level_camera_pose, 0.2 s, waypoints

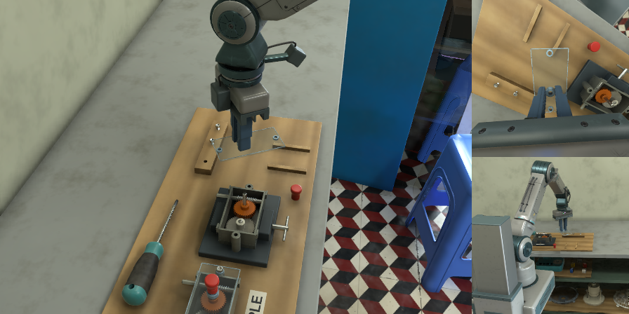R 3 529 635, 0 100 -1, 37 -1 -93, 15. Camera 1438, -1 67 74, 100 1 0
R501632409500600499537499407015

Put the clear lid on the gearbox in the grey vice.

R501631407500600499521499402000
